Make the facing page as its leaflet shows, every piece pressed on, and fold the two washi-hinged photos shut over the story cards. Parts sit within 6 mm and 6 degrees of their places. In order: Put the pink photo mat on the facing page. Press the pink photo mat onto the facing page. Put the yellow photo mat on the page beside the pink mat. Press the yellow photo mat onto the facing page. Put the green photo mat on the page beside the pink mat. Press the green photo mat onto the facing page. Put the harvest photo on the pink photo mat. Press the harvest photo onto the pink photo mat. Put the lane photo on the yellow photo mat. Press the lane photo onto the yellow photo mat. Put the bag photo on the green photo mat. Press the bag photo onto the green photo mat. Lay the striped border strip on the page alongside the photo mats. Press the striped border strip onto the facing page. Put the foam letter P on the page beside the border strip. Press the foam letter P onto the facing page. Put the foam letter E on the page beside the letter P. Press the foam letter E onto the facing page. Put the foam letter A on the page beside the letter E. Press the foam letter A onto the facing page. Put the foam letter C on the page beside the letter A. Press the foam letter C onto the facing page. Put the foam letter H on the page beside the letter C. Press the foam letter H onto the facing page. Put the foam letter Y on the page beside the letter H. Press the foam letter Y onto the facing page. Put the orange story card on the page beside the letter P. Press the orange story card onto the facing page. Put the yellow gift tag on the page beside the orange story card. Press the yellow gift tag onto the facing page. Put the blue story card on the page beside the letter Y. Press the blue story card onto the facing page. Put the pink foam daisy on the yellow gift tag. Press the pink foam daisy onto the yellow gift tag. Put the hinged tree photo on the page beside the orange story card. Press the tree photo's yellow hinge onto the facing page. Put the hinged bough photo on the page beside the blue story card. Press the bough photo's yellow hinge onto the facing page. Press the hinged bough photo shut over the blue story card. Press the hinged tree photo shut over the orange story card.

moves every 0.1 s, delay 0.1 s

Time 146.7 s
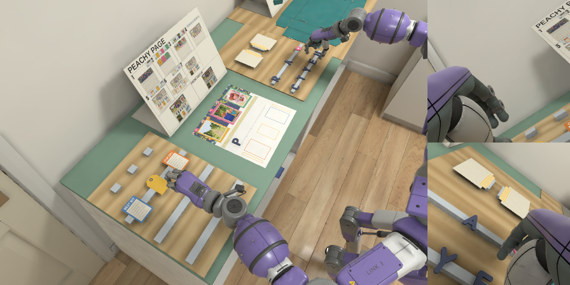C555 R610722520500600500415500553029t515517625i515577625m507543574r490540566e694668469 L472711358440571537560571463020t515470625i524435625m506435625r490460566e559682271

R502507499
R503513497
R503516498
R501515499
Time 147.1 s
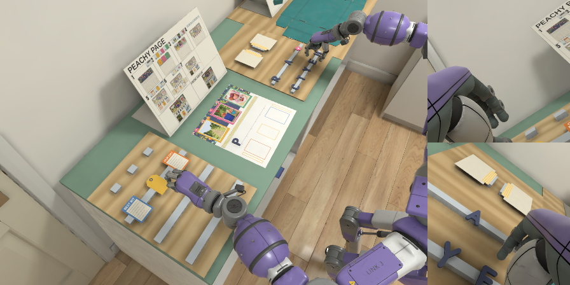C555 R611726520500600500415500553029t515517625i515577625m507543574r490540566e694668469 L472711358440571537560571463020t515470625i524435625m506435625r490460566e559682271

R500512499
R500507500
R500503500
hold
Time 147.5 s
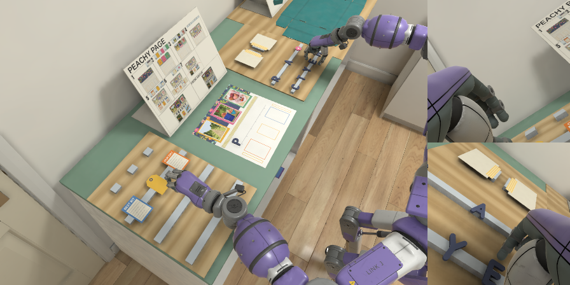C555 R611730520500600500415500553029t515517625i515577625m507543574r490540566e694670469 L472711358440571537560571463020t515470625i524435625m506435625r490460566e559682271

hold
Rt500504500i500497500
Rt500506500i500495500
Ri500495500
Rt500505500i500495500
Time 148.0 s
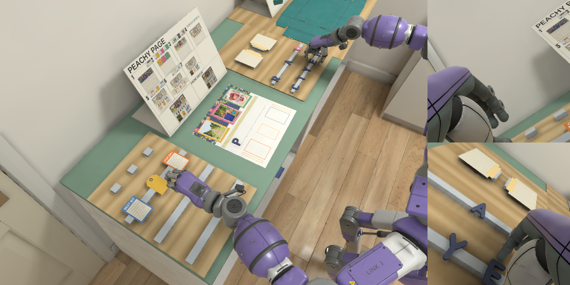C555 R611730520500600500415500553024t515520625i515574625m507543574r490540566e694670469 L472711358440571537560571463020t515470625i524435625m506435625r490460566e559682271

Rt500504500i500495500
Rt501504499m500500499
R500499500t501504499i501496499m500500497r500500497
R500497500t501506499i501495499
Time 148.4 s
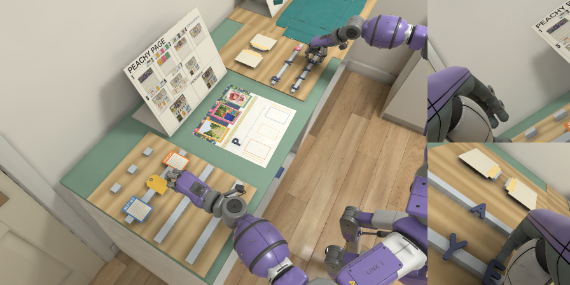C555 R611730520500600500415500553019t515523625i515571626m507543574r490540566e694670469 L472711358440571537560571463020t515470625i524435625m506435625r490460566e559682271

R499493499t500506499m500500497r500500497
R493488492500499500500m500500497r500501498
R485485482r500501498
R475486471
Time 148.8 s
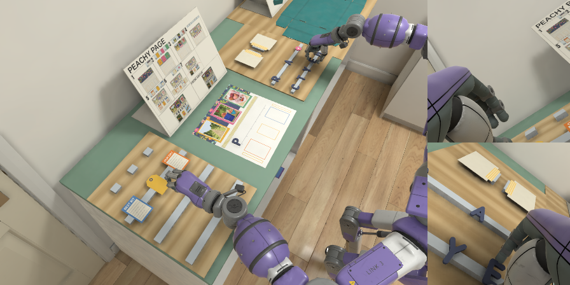C555 R610727518500600500415500553018t515524624i515570625m507544570r490541562e694669469 L472711358439571537560571463020t515470625i524435625m506435625r490460566e559682271

R468489463e488494503
R463491458500499500500e482493504
R463493458
R464496458
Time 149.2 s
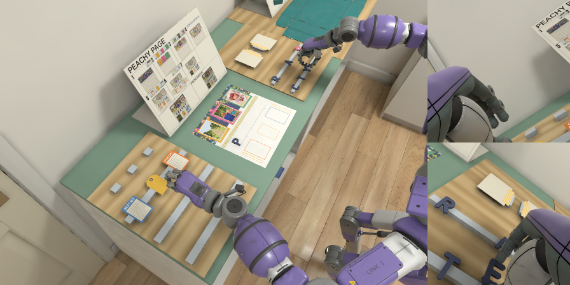C555 R597722504500600500415500552018t515524624i515570625m507544569r490541561e690667470 L472711358439571537560571463020t515470625i524435625m506435625r490460566e559682271

R464497458499499500500
R463498457
R464498458e466496501
R463498457500499500500e462495499
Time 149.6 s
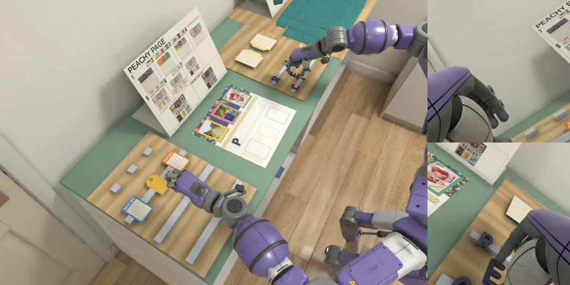C555 R582721486500600500414500551018t515524624i515570625m507544569r490541561e679667471 L472711358439571537560571463020t515470625i524435625m506435625r490460566e559682271

R463499457e462496498
R464501457e459497495
R464501457500499500500
R463498459
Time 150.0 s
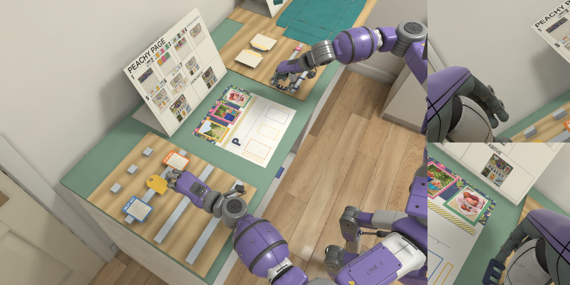C555 R567721468500600500414500551018t515524624i515570625m507544569r490541561e662665470 L472712358440571537560570463020t515470625i524435625m506435625r490460566e559683271

R464504458
R464502458e457498484
R464502457500499500500
R464502458
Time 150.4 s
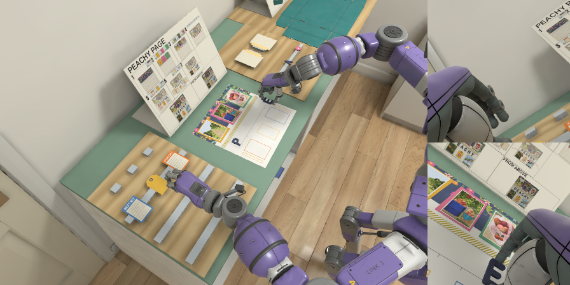C555 R551721450500600499413500550018t515524624i515570625m507544569r490541561e644665465 L472711358440571537560571463020t515470625i524435625m506435625r490460566e559682271

R463504457
R464506459e458503470
R465507460500499501500e462503469
R474509469
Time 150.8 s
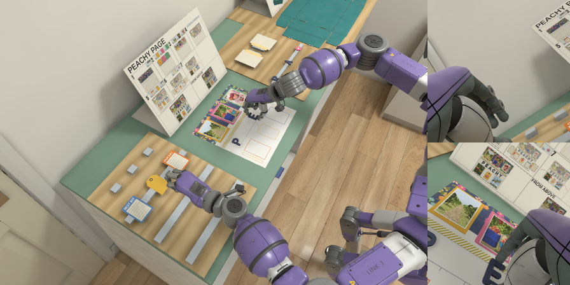C555 R536723432500600499413501549018t515524624i515570625m507544569r490541561e625666453 L472711358439571537560571463020t515470625i524435625m506435625r490460566e559682271

R483510479
R492507490
hold
hold
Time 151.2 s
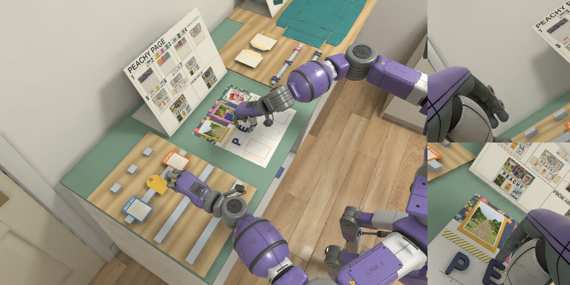C555 R528726422500600500413500549018t515524624i515570625m507544569r490541561e617668445 L472711358439571537560571463020t515470625i524435625m506435625r490460566e559682271

hold
hold
R499508502500501500500
R499515503
R500516501500501500500
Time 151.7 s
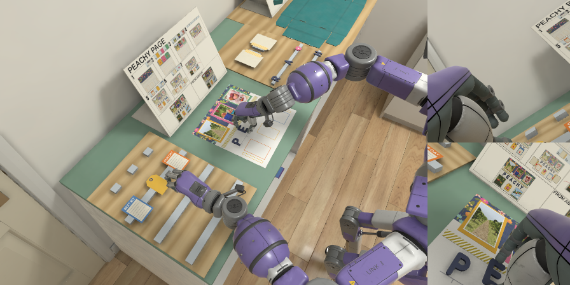C555 R528727423499600500413500549018t515524624i515570625m507544569r490541561e617669445 L472711358439571537560571463020t515470625i524435625m506435625r490460566e559682271

R500511500
R500506500
R500504500t500504499i500496499
Rt500501500i500499500
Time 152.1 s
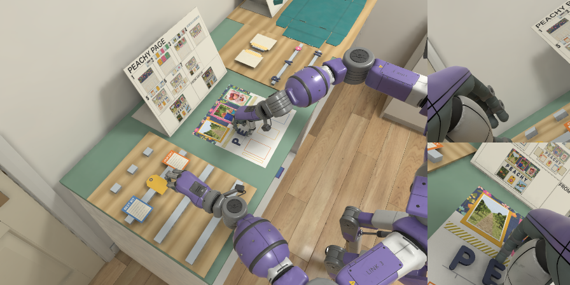C555 R528732423499600500413500550018t515524624i515570625m507544569r490541561e617672445 L472711358440571537560571463020t515470625i524435625m506435625r490460566e559682271

Rt500499500i500501500
Rt500499500i500501500
Rt500498500i500502500
Rt500497500i500502500
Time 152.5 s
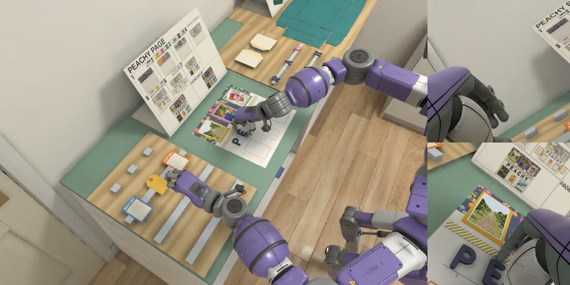C555 R528733423499600500413500550020t515523625i515572625m507544569r490541561e617672445 L472711358439571537560571463020t515470625i524435625m506435625r490460566e559682271

Rt500495500i500504500
Ri500503500m500500503r500499502
Rm500500504r500499504
Rm500500504
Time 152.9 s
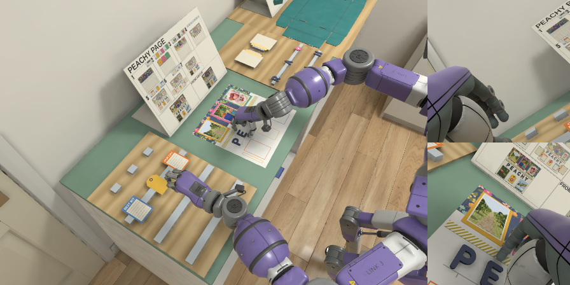C555 R528733423499600500413500550026t515518625i515576625m507543570r490541562e617672445 L472711358440571537560571463020t515470625i524435625m506435625r490460566e559682271

R500499500r500500503
R500494500m500500502
R502490499500500499500
R510491493498499494500e499490500
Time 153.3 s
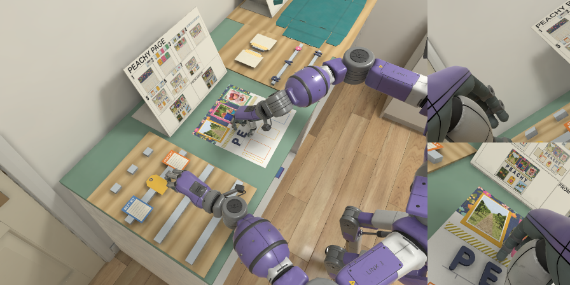C555 R528731423499600500413500550027t515518625i515576625m507543574r490540566e617672445 L472711358440571537560571463020t515470625i524435625m506435625r490460566e559682271

R517496487495499490500e501491501
R513501489496499493500
R505506496
R501507500500500499500
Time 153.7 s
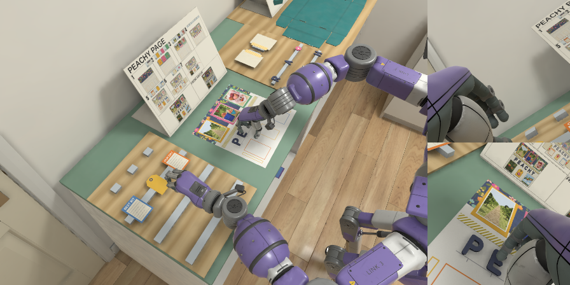C555 R533730419509600495413510548027t515518625i515576625m507543574r490540566e617669445 L472711358439571537560571463020t515470625i524435625m506435625r490460566e559682271

R500506501
hold
hold
hold
R504492507t500499500i500502500
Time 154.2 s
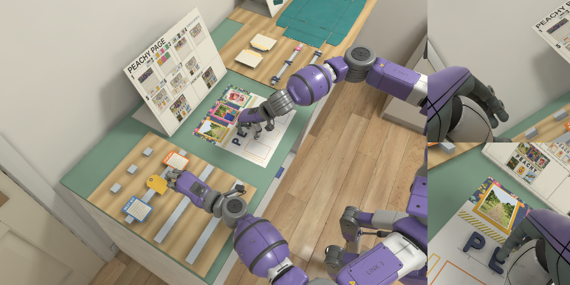C555 R533731419509599495413510548027t515518625i515576625m507543574r490540566e617670445 L472711358439571537560571463020t515470625i524435625m506435625r490460566e559682271

R508482516500500500500
R514478529
R520480539501501501500
R523484545e532490526
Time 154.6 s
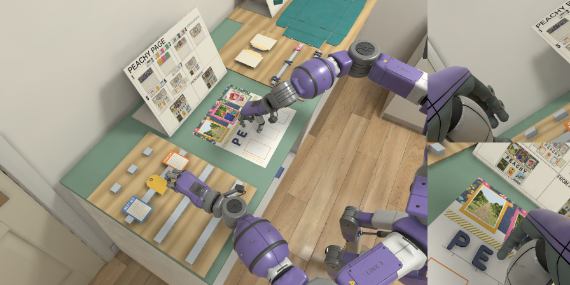C555 R536726425509600496413510548029t515517625i515577625m507543574r490540566e621667450 L472711358440571537560571463020t515470625i524435625m506435625r490460566e559682271

R524489546500501501500e533491524
R524491548500501501500
R524493547501500501500
R524494548501500501500
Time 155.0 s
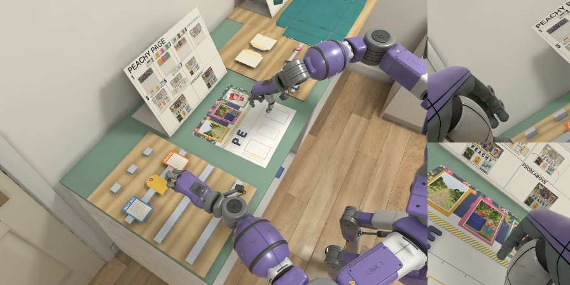C555 R546720445507600496414508550029t515517625i515578625m507543574r490540566e635664460 L472711358440571537560571463020t515470625i524435625m506435625r490460566e559682271

R524496548501501501500e534500515
R524497548e532498512
R524497548501501501500e530498510
R524497548
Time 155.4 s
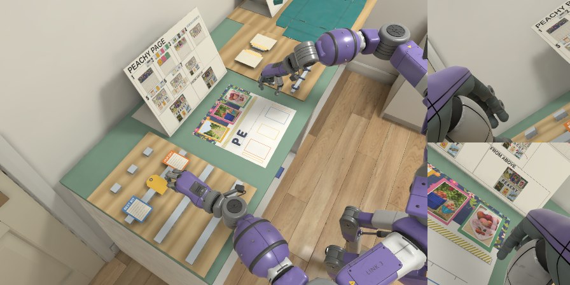C555 R556718465505600498414506551029t515517625i515578625m507543574r490540566e649664467 L472711358440571537560571463020t515470625i524435625m506435625r490460566e559682271

R524499548501501501500
R524499548
R525501549501501501500
R524501547501501502500
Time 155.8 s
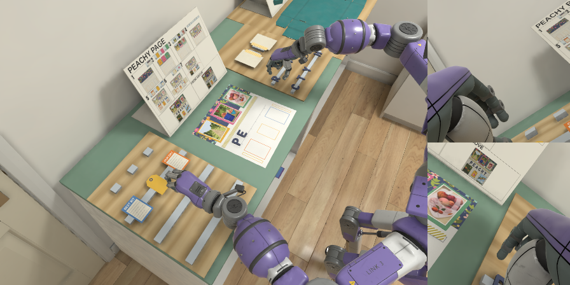C555 R566717486504600498414504552029t515517625i515578625m507543574r490540566e661665470 L472711358440571537560571463020t515470625i524435625m506435625r490460566e559682271

R525502549e517502502
R524503547501501501500e512501501
R523504546501501501500e507503501
R519507538e504505500
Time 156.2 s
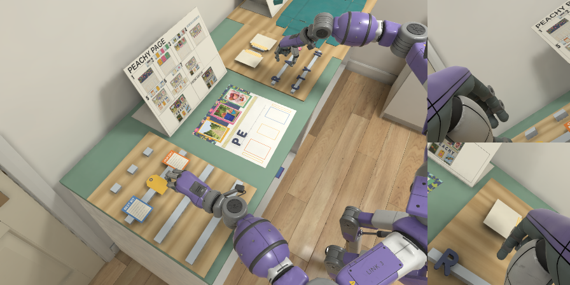C555 R576718506502600499415502553029t515517625i515578625m507543574r490540566e667667471 L472711358440571537560571463020t515470625i524435625m506435625r490460566e559682271

R515508529501500501500e503505500
R507505516
R503502506
hold
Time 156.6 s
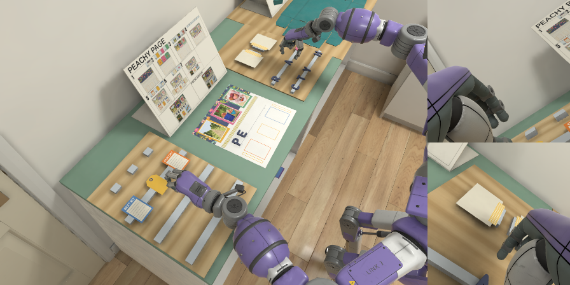C555 R583721519500600500415500553029t515517625i515578625m507543574r490540566e668669471 L472711358439571537560571463020t515470625i524435625m506435625r490460566e559682271

hold
R501510499500501500500
R502519498
R502520498
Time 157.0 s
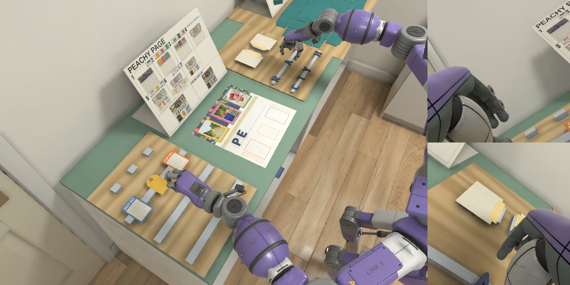C555 R583724519500600500415500553029t515517625i515578625m507543574r490540566e669669471 L472711358439571537560571463020t515470625i524435625m506435625r490460566e559682271

R501516499
R500511500
R500506500
R500503500
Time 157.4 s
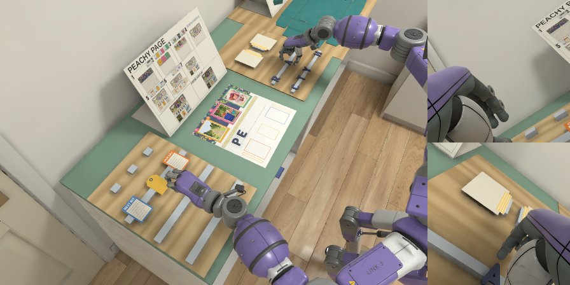C555 R583730519500600500415500553029t515517625i515578625m507543574r490540566e669672471 L472711358440571537560571463020t515470625i524435625m506435625r490460566e559682271

hold
hold
Rt500503500i500497500
Rt500506500i500492500
Ri500490500
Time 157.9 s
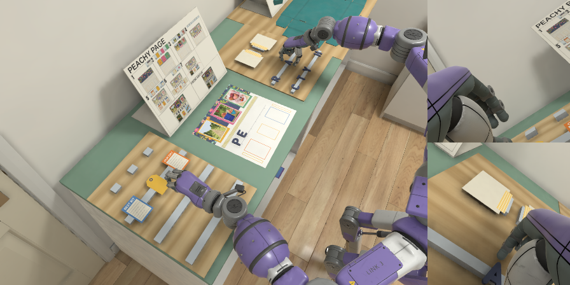C555 R583730519500600500415500553029t515517625i515578625m507543574r490540566e669672471 L472711358439571537560571463020t515470625i524435625m506435625r490460566e559682271

Rt500505500i500495500
Rt500504500i500499500
Rt500501500i500498500
Rt501503499i501494499m500500498r500500498
Rm500500497r500500497
Rt501505499i501493499m500500497r500500497
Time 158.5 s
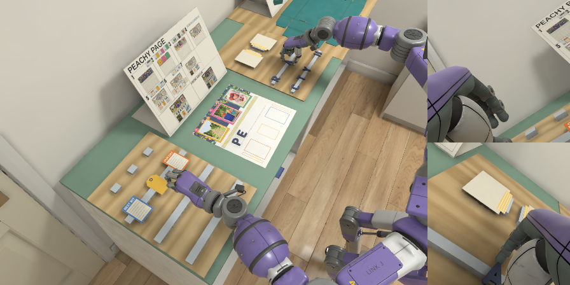C555 R583730519500600500415500553019t515523625i515570626m507543574r490540566e669672471 L472711358440571537560571463020t515470625i524435625m506435625r490460566e559682271

R500497500t500505499m500500497r500500497
R499492498i500494499m500500497r500501498
R495487491
R489484482
